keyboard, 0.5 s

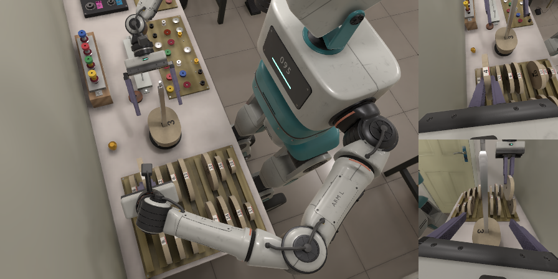R -87 901 499, 29 48 -83, -96 13 -26, 127. L -103 883 233, -17 87 47, 94 1 34, 15. Base. Camera 1057, 8 92 40, 100 -8 0

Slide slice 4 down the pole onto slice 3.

R> d2 r96 s48 i2 e10 l18 L> d8 r97 w9 k1 e6 j11 x5
